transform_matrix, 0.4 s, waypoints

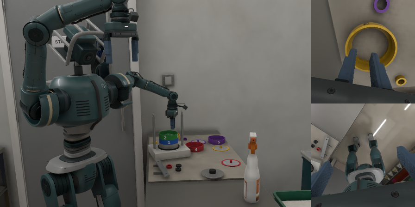R 408 -84 572, 0 0 -100, 0 -100 0, 110. L 6 720 89, 0 -1 -100, 40 -92 1, 23. Base. Camera 1156 -792 601, -64 75 -18, 76 64 -3
right matrix: 1.000 -0.001 0.001 0.408 -0.001 -1.000 0.001 -0.084 0.001 -0.001 -1.000 0.572; gripper: 0.110
left matrix: 0.918 0.397 0.004 0.006 0.397 -0.918 -0.009 0.720 0.000 0.009 -1.000 0.089; gripper: 0.023
base: 0.000 0.000 0.000

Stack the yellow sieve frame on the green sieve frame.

right matrix: 1.000 -0.002 0.000 0.408 -0.002 -1.000 0.001 -0.084 0.000 -0.001 -1.000 0.572
left matrix: 0.905 0.426 -0.004 -0.013 0.426 -0.905 -0.003 0.747 -0.005 0.001 -1.000 0.067
